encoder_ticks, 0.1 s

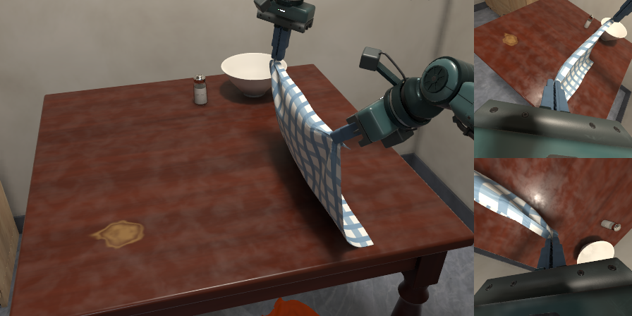R joints -36 120 23 61 -65 81 -59, 469 -603 239, 10 -10 -99, 71 -69 14, 3. L joints 97 -4 -87 80 -108 52 33, 481 -241 245, 37 -64 -68, -86 -51 0, 2. Torso joints 312. Camera 806 380 664, -20 -80 -56, -97 24 -1
1636,3414,2314,2747,1304,2966,1375,3,3146,2002,1061,2961,824,2635,2419,2,312

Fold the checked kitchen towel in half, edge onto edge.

1528,3435,2369,2695,1314,2906,1373,4,3109,1994,1043,2897,820,2593,2361,4,313
